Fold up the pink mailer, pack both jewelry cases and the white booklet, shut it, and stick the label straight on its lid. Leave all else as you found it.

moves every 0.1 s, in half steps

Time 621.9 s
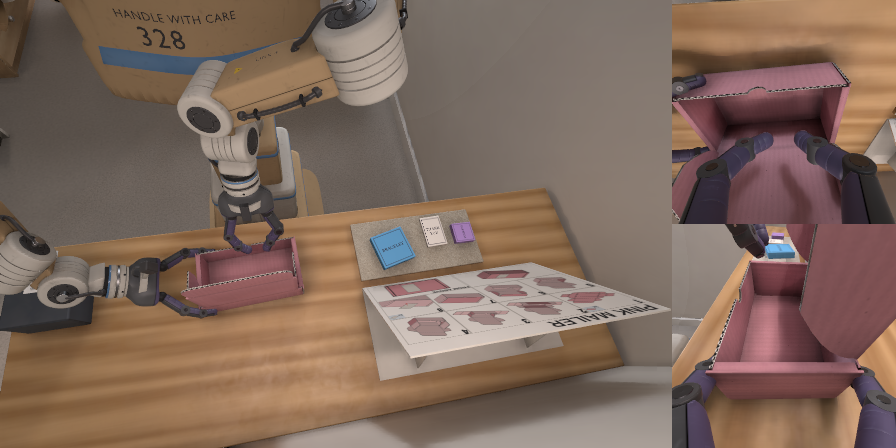C567 R444675292584553513516499401111t500436648i500564648e355607322 L471655305506591460599500516019t500518646i500482646e511563334

hold
hold
hold
L539494510t500510500i500490500e530484501
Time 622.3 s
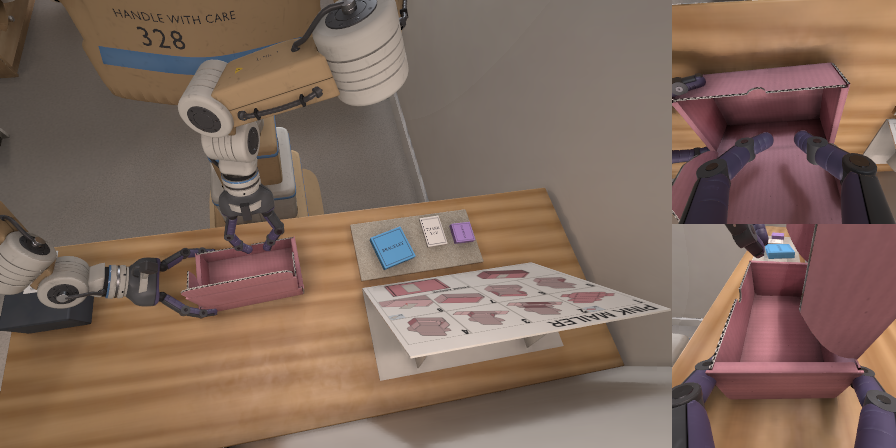C567 R444675292584553513516499401111t500436648i500564648e355607322 L472655305506591460599500516020t500519646i500482647e511563334

L578492518t500522500i500479500e560468503
L608490525t500532500i500468500e590466508
R499502504 L623490527500498500500t500527500i500472500
L627498528500494500500
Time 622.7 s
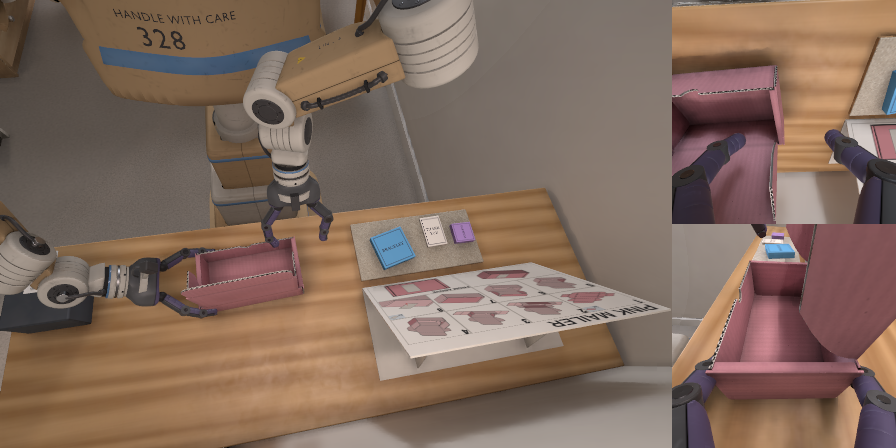C567 R444675292584553513516499401111t500436648i500564648e355607322 L495654310506591459599501517085t500552646i500450647e528557336

L630510526502488500500e623516527
L628522522502484498500
L630532520500480498500
L629536520500478500500i500499500
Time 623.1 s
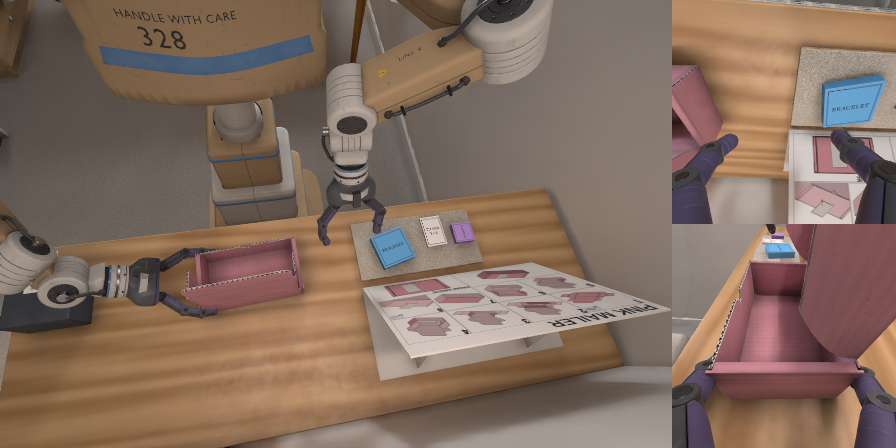C567 R444675292584553513516499401111t500436647i500564648e355607322 L521659314511591461596501528092t500555646i500446647e553561343

L622534521500478500500
L608530519500482498500e592546571
L587524515500486498500e571544563
L549512508
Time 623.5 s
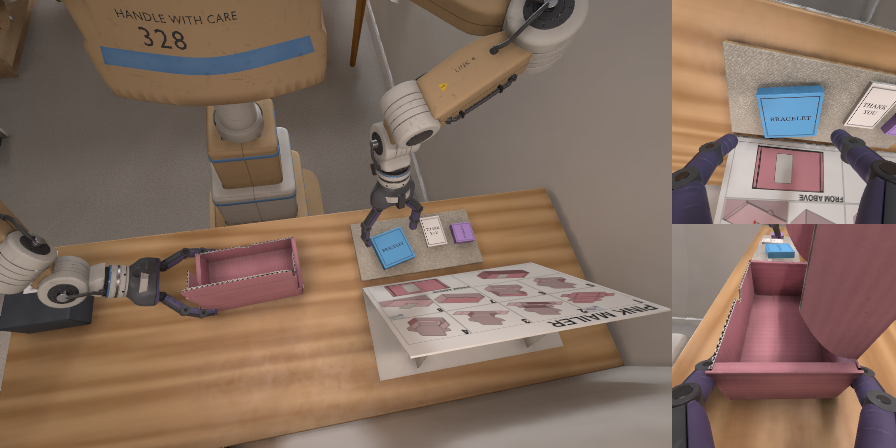C567 R444675292584553513516499401111t500436647i500564648e355607322 L543665318516592463592500540093t500555646i500445647e572570357

hold
hold
hold
hold
hold
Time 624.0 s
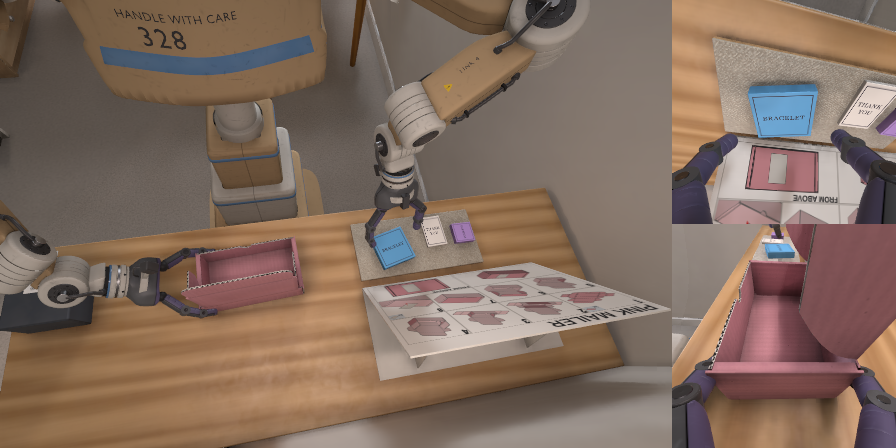C567 R444675292584553513516499401111t500436647i500564648e355607322 L543666318516591463592500540093t500555646i500445647e574571359

hold
L496498501
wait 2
L500496502
hold
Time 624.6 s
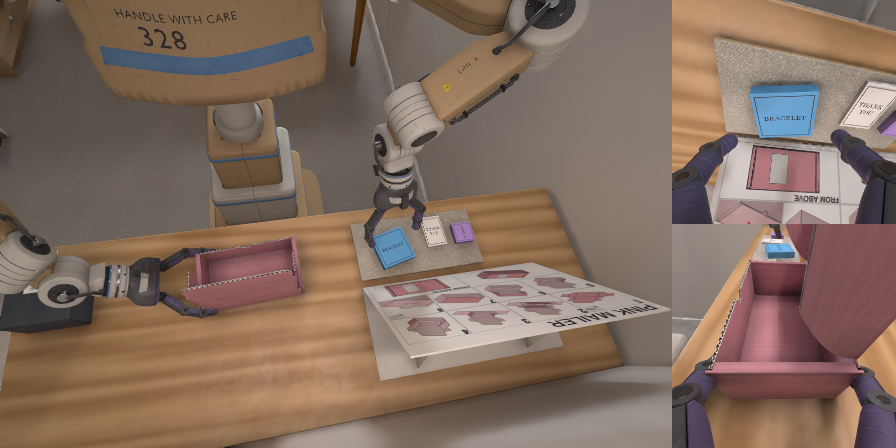C567 R444675292584553513516499401111t500436647i500564648e355607322 L543665318516591463592500540093t500555646i500445647e574571359

L500504500
L500518498
L503528494
L506532489498500500500
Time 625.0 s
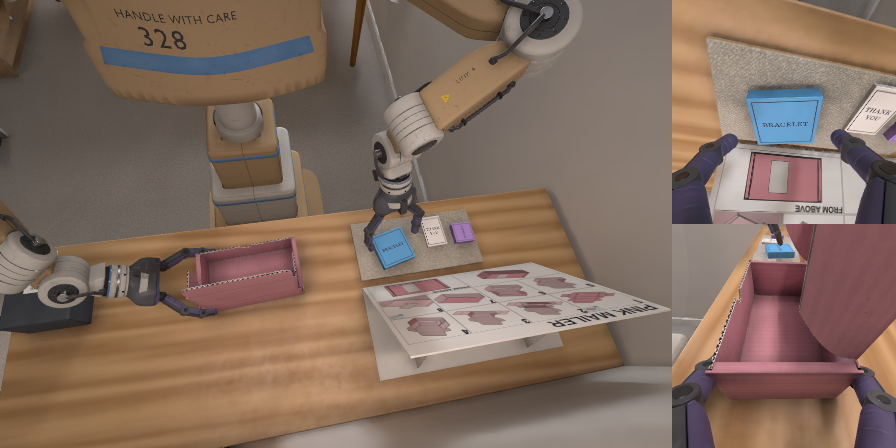C567 R444675292584553513516499401111t500436647i500564648e355607322 L543670316516591463592500540093t500555646i500445647e573573358

L506532487
L505534491
L503528494
L500518498
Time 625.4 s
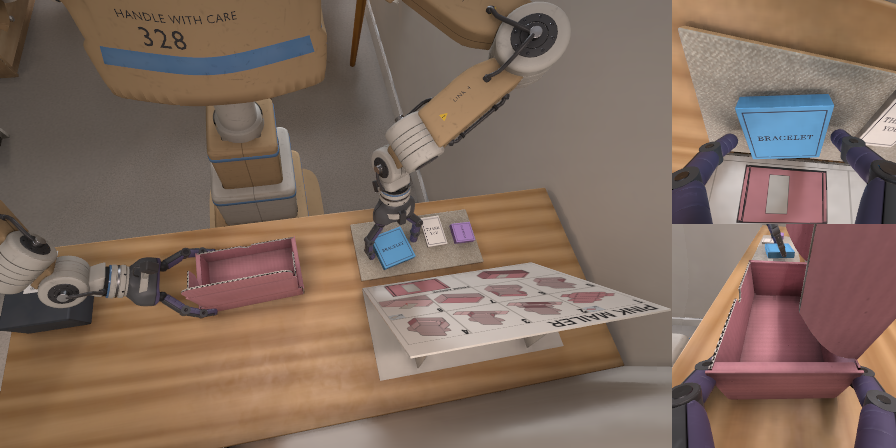C567 R444675292584553513516499401111t500436647i500564648e355607322 L544677314516591462592500540093t500555646i500445647e573579358

L500508502
hold
hold
hold
Lt500489500i500511500
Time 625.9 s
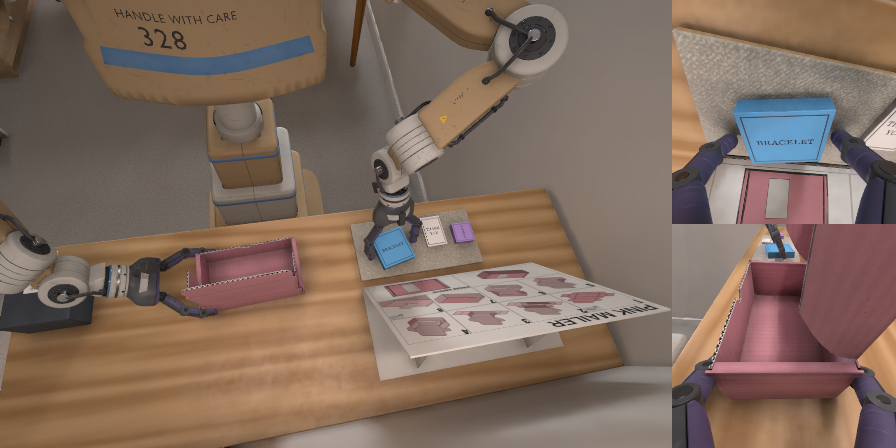C567 R444675292584553513516499401111t500436647i500564648e355607322 L544678314516591462592500540092t500555646i500446647e573580358

Lt500496500i500504500
Lt500497500
Li500504500
Lt500499500i500504500
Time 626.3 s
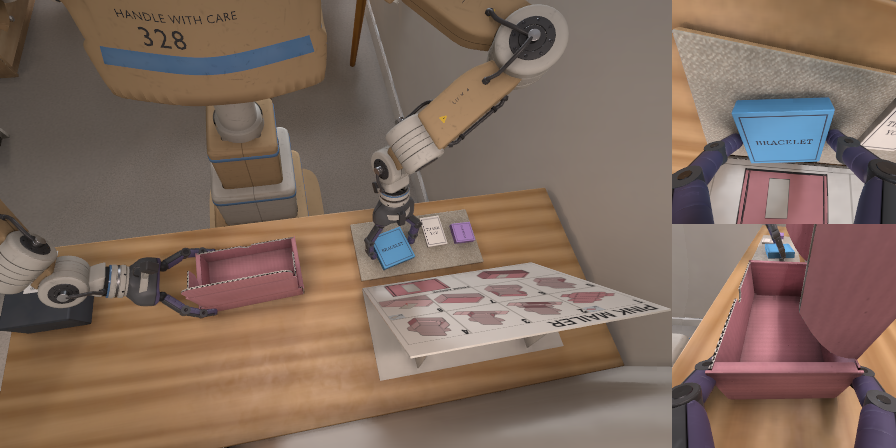C567 R444675292584553513516499401111t500436647i500564648e355607322 L544678314516591462592500540081t500550646i500452647e573580358

Lt500498500i500504500
Lt500496500i500503500
hold
Lt500498500i500504500
L498498502t500494500i500511499
Lt500490499i500518498
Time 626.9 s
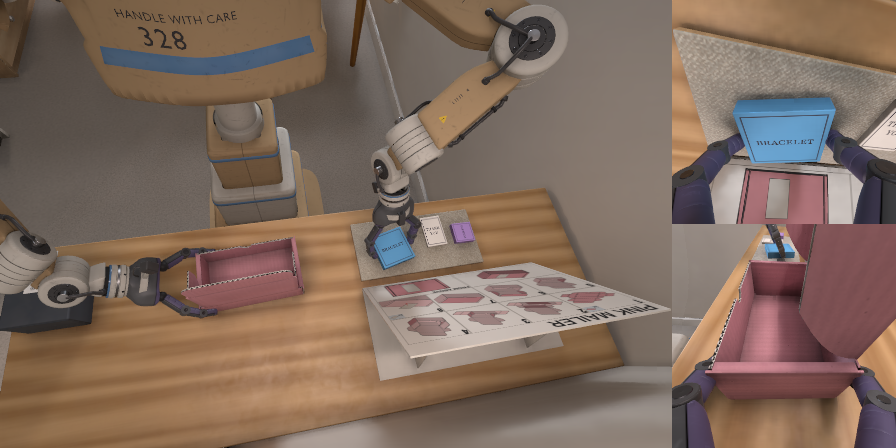C567 R444675292584553513516499401111t500436647i500564648e355607322 L544678314516591462592500540075t500548646i500455647e573580358

Lt500489499
Lt500487499i500518498
Lt500487499
hold
L500494502t500489499i500517498
L500486502i500516499
L495466503t500490500i500515499
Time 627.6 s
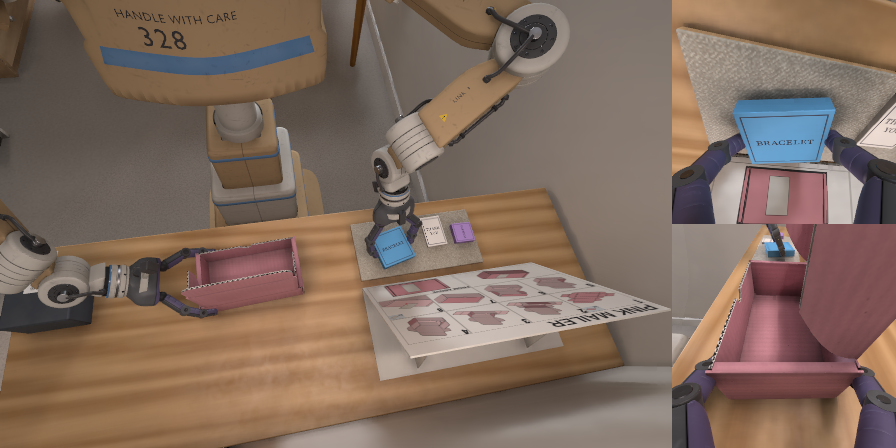C567 R444675292584553513516499401111t500436647i500564648e355607322 L544676314516591462592500540074t500547646i500456646e573579358

L489438504t500491500i500514499
L464424511500504500500e480448483
L424430521500512500500t500490500i500515499e453450452
L393440528502516498500i500516499e419454431
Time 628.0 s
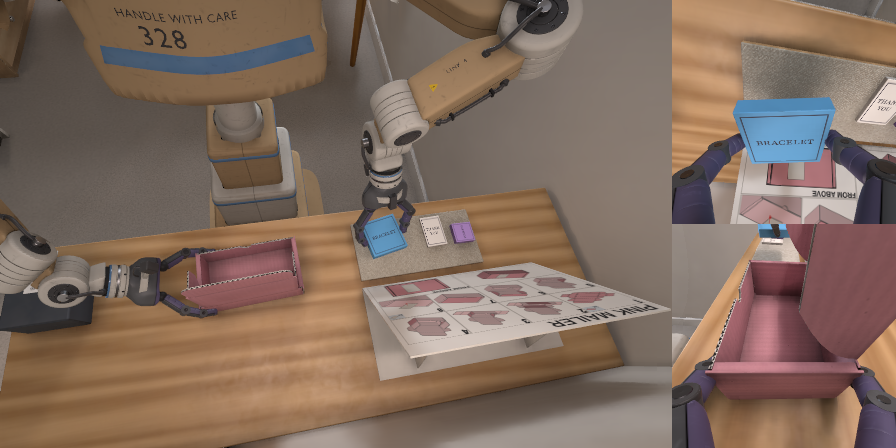C567 R444675292584553513516499401111t500436647i500564648e355607323 L534663317514591461594501534074t500547646i500456647e570570354

L378446530502518498500e390448423
L375458521500516500500e367446427
L373474507500512500500e357452440
L370486492502508500500e349462457
